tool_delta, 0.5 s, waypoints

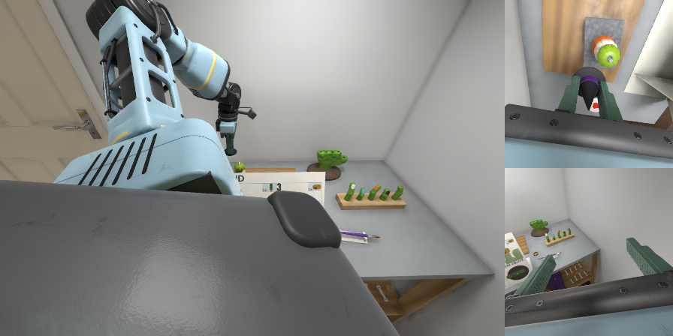R 377 101 -131, 51 31 80, 86 -23 -46, 110. L -86 387 622, -2 100 0, -2 0 -100, 28. Head 75 38. Camera 607, 0 62 79, 100 0 0

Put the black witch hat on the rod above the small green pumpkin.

R500500500 L507530492500500500488 E500500
